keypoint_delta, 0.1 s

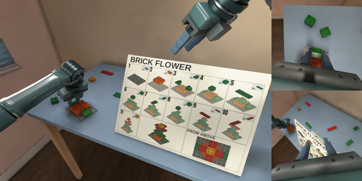R 136 109 371, -31 81 50, 86 1 52, 46. L -297 387 464, -36 89 27, 61 0 79, 30. Base. Head -11 35. Camera 421, 0 57 82, 100 0 0

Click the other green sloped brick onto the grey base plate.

L500506501481500474519500522 B500500500 E500500
